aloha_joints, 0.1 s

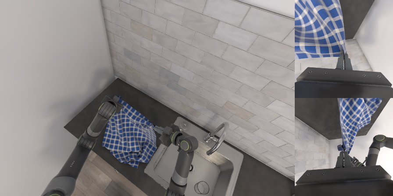R joints 66 -1 73 60 -95 -38, 643 82 474, 10 85 -52, -99 12 0, 2. L joints 52 32 101 6 -111 0, 661 393 466, 65 38 -66, -14 91 38, 2. Torso joints 760. Camera 313 -25 1267, 49 28 -83, 56 -83 6
[0.907, 0.562, 1.761, 0.107, -1.937, -0.004, 0.02, 1.149, -0.015, 1.279, 1.041, -1.651, -0.667, 0.02, 0.760]

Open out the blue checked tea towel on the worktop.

[0.940, 0.684, 1.786, 0.290, -1.938, 0.078, 0.02, 1.161, -0.021, 1.311, 1.067, -1.645, -0.628, 0.00, 0.760]
